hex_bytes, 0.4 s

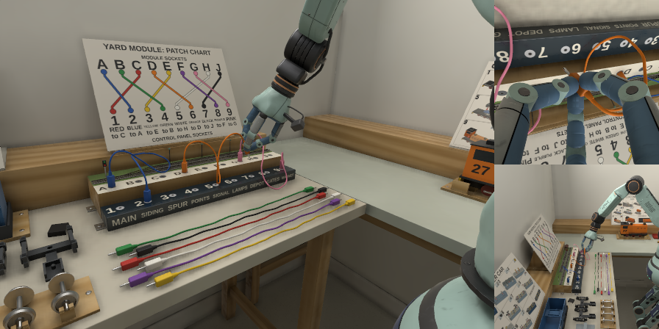R 13 188 693, -45 89 10, -88 -43 -20, 5, tips 0 -6 145, 12 5 146, -11 5 146. Base. Camera 326, 1 33 94, 100 -4 0

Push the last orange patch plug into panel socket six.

78B86285558E7CDA84FFF800800800800800800800800800800800800
